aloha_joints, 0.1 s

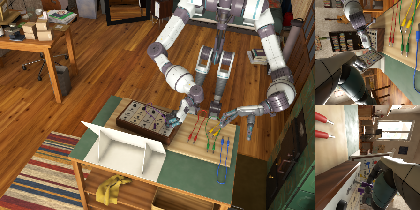R joints 63 18 -73 81 -16 -85 27, 829 -97 921, 34 -78 -52, 94 33 12, 0, tips 25 42 133, 27 70 136, 9 56 79. L joints 50 34 -17 78 88 -64 -121, 869 289 1060, 83 -20 -53, 23 97 0, 119, tips 21 14 152, 30 -130 154, 6 -130 154. Torso joints 552. Base. Camera 1919 257 2044, -71 -26 -66, -38 92 4
[0.872, 0.600, -0.298, 1.357, 1.540, -1.121, -2.108, 1.00, 0.021, 0.014, 0.152, 0.030, -0.130, 0.154, 0.006, -0.130, 0.154, 1.092, 0.323, -1.280, 1.414, -0.279, -1.475, 0.473, 0.00, 0.025, 0.042, 0.133, 0.027, 0.070, 0.136, 0.009, 0.056, 0.079, 0.552, 0.000, 0.000, 0.000]

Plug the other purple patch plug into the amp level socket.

[0.872, 0.600, -0.298, 1.357, 1.539, -1.121, -2.108, 1.00, 0.021, 0.014, 0.152, 0.030, -0.130, 0.154, 0.006, -0.130, 0.154, 1.093, 0.319, -1.279, 1.411, -0.273, -1.479, 0.465, 0.00, 0.027, 0.051, 0.129, 0.028, 0.062, 0.132, 0.009, 0.056, 0.078, 0.552, 0.000, 0.000, 0.000]
